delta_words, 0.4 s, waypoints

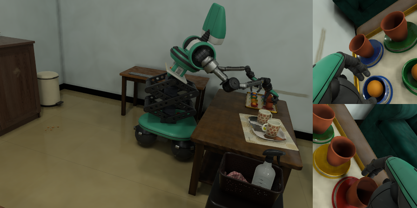R 979 661 1811, 0 100 0, 98 0 18, 67, tips 15 6 125, 24 88 126, 7 87 126, -10 41 64, -21 39 58. L 980 662 2127, 0 100 2, -99 0 17, 40, tips 15 -19 124, 24 -74 126, 6 -74 125, -10 -40 65, -21 -39 58. Base. Camera 1183, 3 38 93, 100 -8 0

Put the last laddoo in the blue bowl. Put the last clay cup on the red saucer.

R left 2 up 71 near 1 tipaway 0 open 1t500500500i500500500m500500500r500499502l500500501 L left 2 up 71 tipaway 0t500500500i500500500m500500500r500500501l500500501 B500500500
